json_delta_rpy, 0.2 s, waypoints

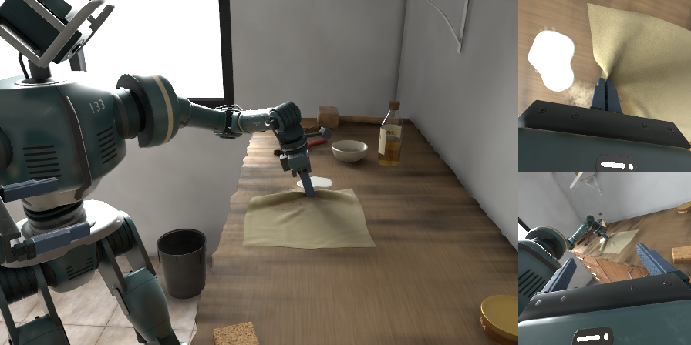R 348 -111 1119, 4 100 -7, 97 -5 -24, 110. L 315 496 918, 22 21 -95, 69 -73 0, 2. Camera 960 -298 1417, -66 63 -40, 70 72 -2

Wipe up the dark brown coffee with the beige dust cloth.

{"right": {"position": {"x": 0.0, "y": -0.1, "z": 0.0}}, "left": {"position": {"x": -3.7, "y": 21.7, "z": 13.0}, "rotation": {"roll": 0.2, "pitch": 0.0, "yaw": 0.1}}}
